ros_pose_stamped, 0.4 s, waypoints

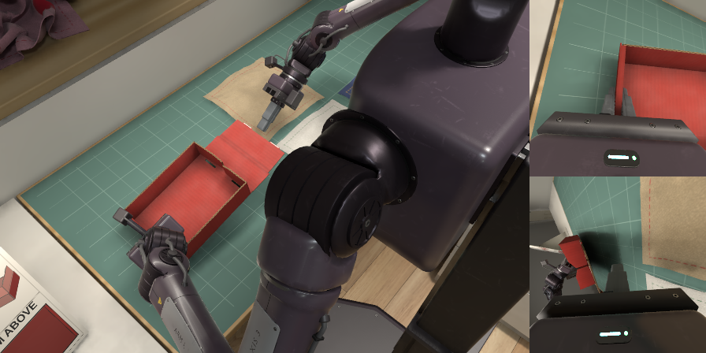R 487 -158 64, -1 78 -63, -8 -62 -78, 0. L 466 230 29, 60 -21 -77, 0 -97 26, 9. Base. Camera -75 503 979, 39 -47 -79, -74 -67 3
right_pose: {position: {x: 0.4871, y: -0.1581, z: 0.0636}, orientation: {x: -0.901, y: 0.036, z: 0.020, w: 0.432}}
right_gripper: {position: 0.0000}
left_pose: {position: {x: 0.4656, y: 0.2304, z: 0.0289}, orientation: {x: 0.940, y: 0.039, z: 0.317, w: 0.123}}
left_gripper: {position: 0.0091}
base: {forward: 0.0000, left: 0.0000, turn_left: 0.000}

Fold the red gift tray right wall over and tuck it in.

right_pose: {position: {x: 0.4882, y: -0.1522, z: 0.0492}, orientation: {x: -0.888, y: -0.001, z: 0.004, w: 0.461}}
right_gripper: {position: 0.0001}
left_pose: {position: {x: 0.4652, y: 0.2310, z: 0.0285}, orientation: {x: 0.939, y: 0.041, z: 0.317, w: 0.125}}
left_gripper: {position: 0.0021}
